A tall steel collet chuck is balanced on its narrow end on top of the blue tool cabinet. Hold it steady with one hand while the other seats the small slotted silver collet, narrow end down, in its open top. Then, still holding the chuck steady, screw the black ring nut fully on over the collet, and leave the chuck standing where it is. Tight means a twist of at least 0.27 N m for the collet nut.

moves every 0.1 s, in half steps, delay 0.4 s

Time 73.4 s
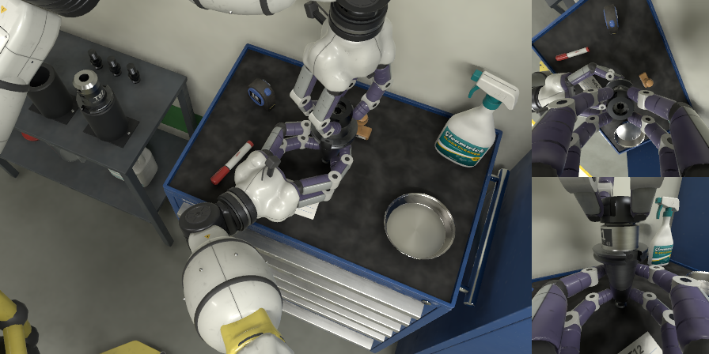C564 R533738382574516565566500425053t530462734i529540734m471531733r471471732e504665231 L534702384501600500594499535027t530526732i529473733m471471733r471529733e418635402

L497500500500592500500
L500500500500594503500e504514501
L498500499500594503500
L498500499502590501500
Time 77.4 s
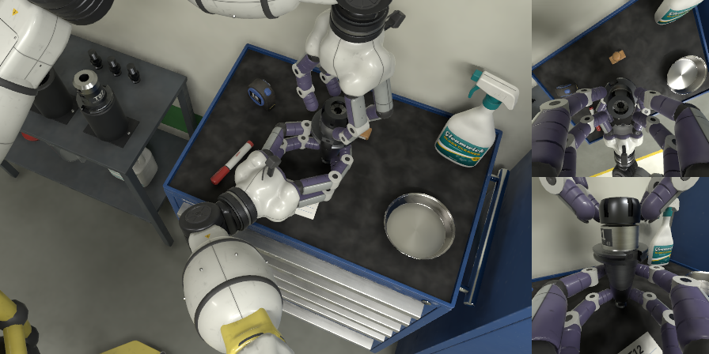C564 R533738382574516565566500424053t530462734i529540734m471531733r471471732e504665231 L534702384500600501574501433057t530541735i529459735m471459735r471541735e420639404

L501498498500406500500
L500500500500406500500
L500498500500408500500e493478486
L498498499500406500500
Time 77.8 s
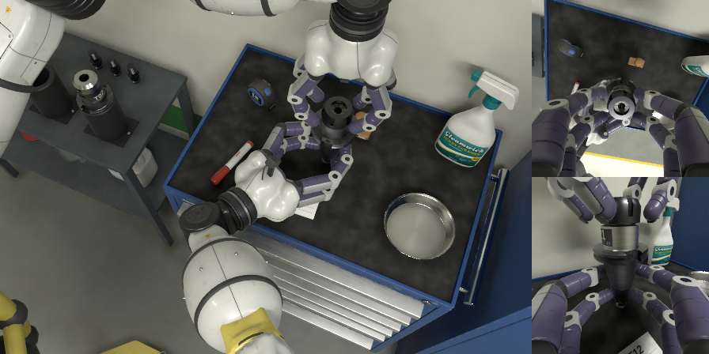C564 R533738382574516565566500425053t530462734i529540734m471531733r471471732e504665231 L534702384500600500600500498057t530541735i529459735m471459735r471541735e419634402

L500498500500406500500
L499500502500406500500e493478486
L500500500500404500500
L501498498501402498500
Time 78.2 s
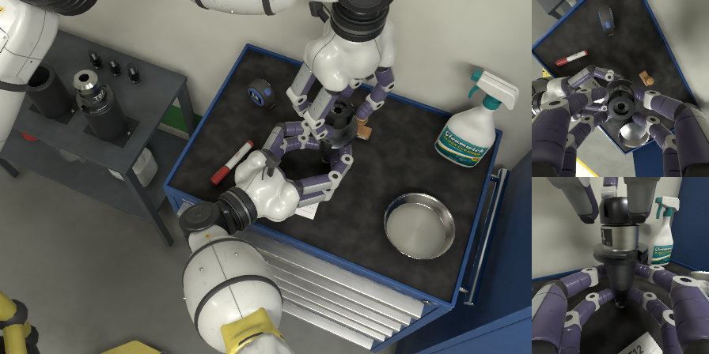C564 R533738382574516565566500425053t530462734i529540734m471531733r471471732e504665231 L534702384500600500569500572057t530541735i529459735m471459735r471541735e418630399

L500500500500402500500
L499500502498406499500t500494500i500507500m500506500r500494500
L500498500498432499500t500488500i500513500m500512500r500488500
L498500499500460500500t500488500i500513500m500512500r500488500
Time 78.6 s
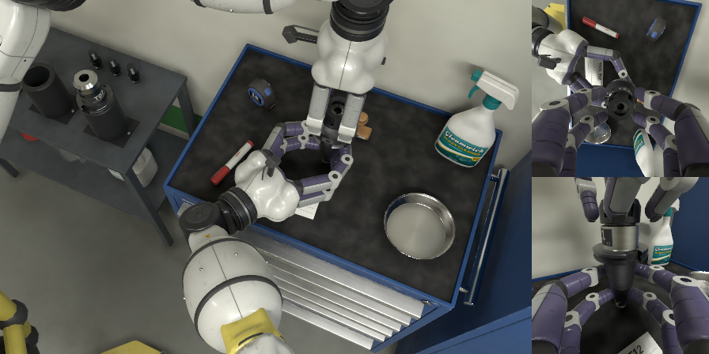C564 R533738382574516565566500425053t530462734i529540734m471531733r471471732e504665231 L534702384500600500510500599057t530541735i529459735m471459735r471541735e417626396

L500500500500484500500t500488500i500513500m500512500r500487500
Lt500499499i500503498m500503498r500497498
L499500502500504500500t500493496i500513494m500514494r500486494
Lt500485493i500524489m500526489r500475489
